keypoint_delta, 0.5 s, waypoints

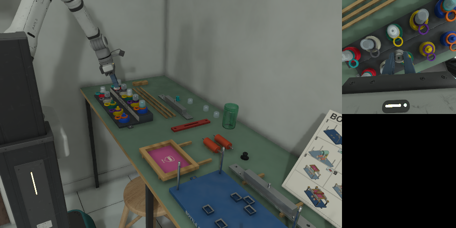R -266 498 1311, 31 95 6, 16 1 -99, 19. Base. Camera 631, 2 45 89, 100 -3 0

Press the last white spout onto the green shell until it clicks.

R476544479505501479493501497
